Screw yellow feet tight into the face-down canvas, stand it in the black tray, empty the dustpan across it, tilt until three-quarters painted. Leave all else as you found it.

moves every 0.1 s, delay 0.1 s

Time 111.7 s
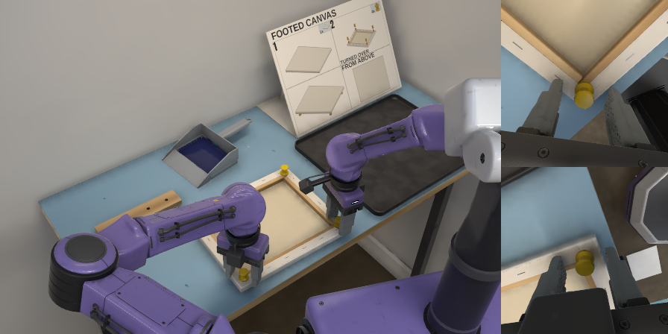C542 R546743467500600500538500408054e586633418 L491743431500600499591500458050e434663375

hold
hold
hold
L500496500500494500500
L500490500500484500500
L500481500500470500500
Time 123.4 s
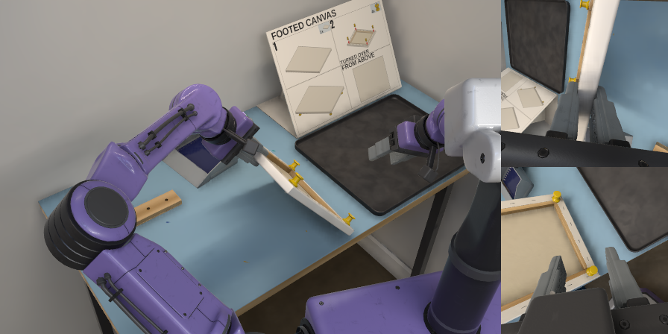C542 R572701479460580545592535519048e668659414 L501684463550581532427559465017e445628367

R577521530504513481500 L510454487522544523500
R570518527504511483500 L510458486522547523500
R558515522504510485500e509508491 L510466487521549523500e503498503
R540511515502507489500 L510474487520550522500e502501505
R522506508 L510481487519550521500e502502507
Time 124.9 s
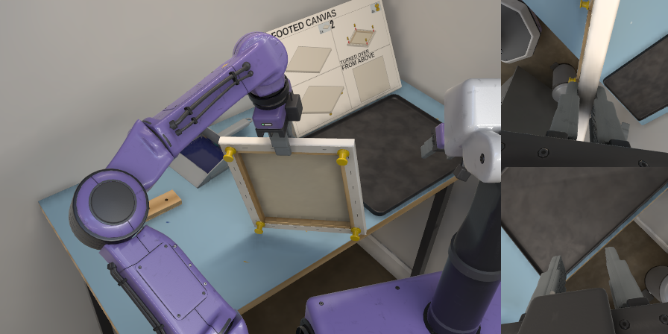C542 R601709490489584553599510505048e673662408 L512668447521597514538479590017e449631375

L505494494509550509500e501509511
L503494495507541508500e502507509
L502495496505528505500
L502497497502516503500
hold
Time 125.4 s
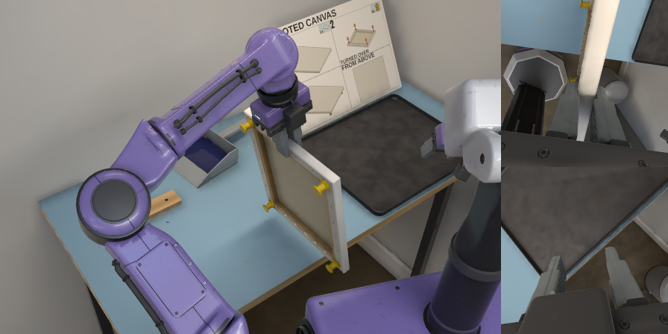C542 R601709490489584553599510505048e673662408 L513666445518598512581478554017e449634378

hold
L500499500
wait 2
Re499490499
Re497479498
Re495470497
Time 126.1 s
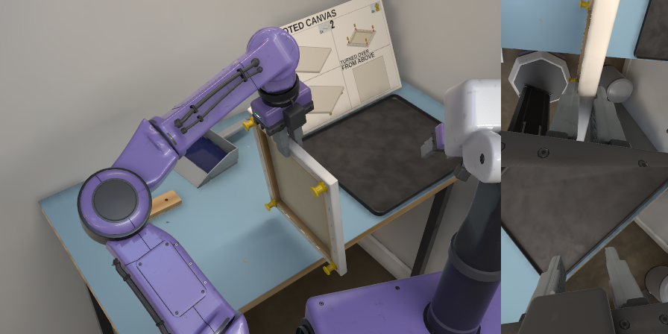C542 R601709490489584553599510505048e673659408 L513666445518598511582479553017e450633379

Re493466496
R500499500e491464495
Re487460495
R500500500e483457494
Re479453493
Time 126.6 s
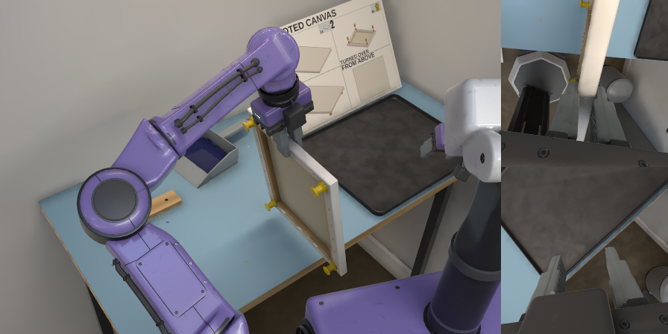C542 R601709490488584553599511505048e668644406 L513666445518598511582479553017e450633379

Re473451492
R501499499e467449491
Re461450490
Re456453490
Re453458490
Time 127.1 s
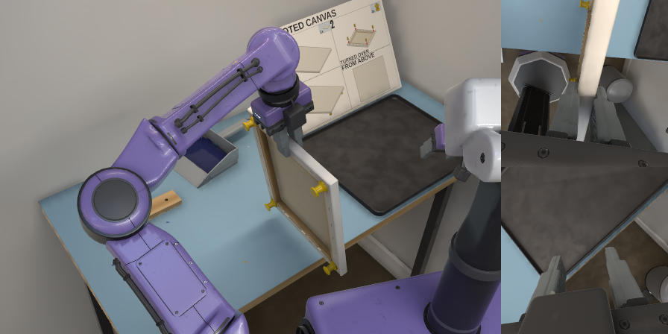C542 R601709490488584553599511505048e655624403 L513666445518598511582479553017e450633379

Re451463491
Re452470492
Re459477494
R501499500
hold
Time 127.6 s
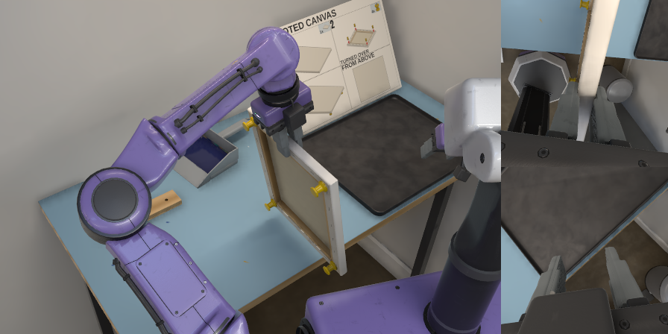C542 R601709490489584553599511505048e637612400 L513666445518598511582479553017e450633379

hold
hold
hold
hold
B500500499
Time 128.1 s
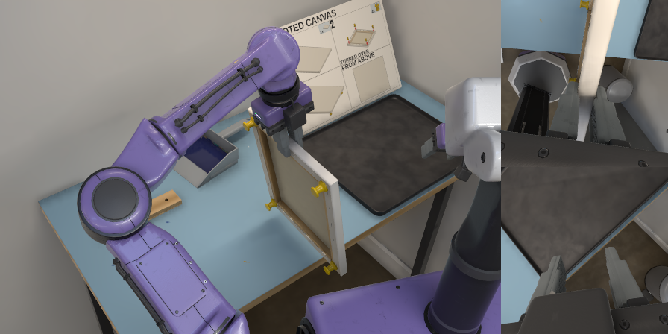C542 R601709490489584553599511504048e636612400 L513666445518598511582479553017e450633379

B502500493
B504500483
B507500470
L502499501 B510500458
R502500500 B513499447
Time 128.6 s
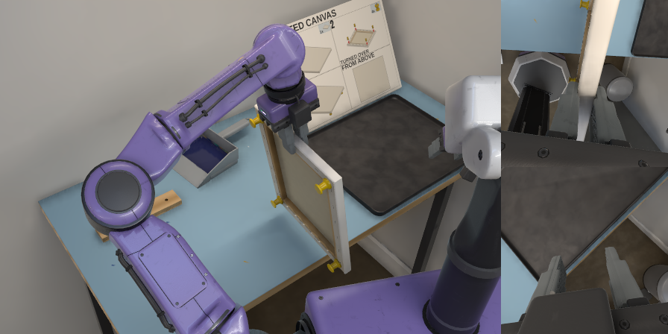C542 R609709489492584554599510499048e641612397 L519666449518598510585479548017e453633389

R502500500 L502499501 B515499437
B517499430
R502500499 L502499500 B519499424
B520499419
B521498416
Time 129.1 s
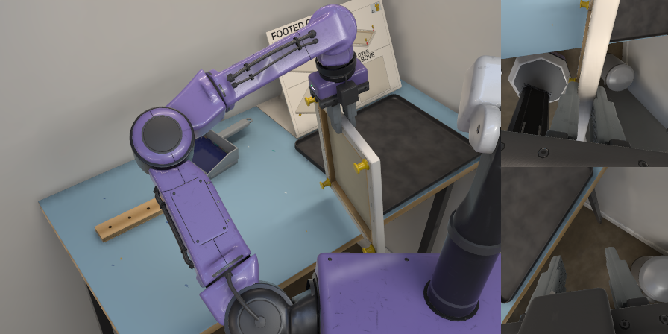C542 R644709481504584554596510476048e653612383 L547666464520598506594479527017e469633422

B521498416
B520498417
B519498421
B518499425
B517499433
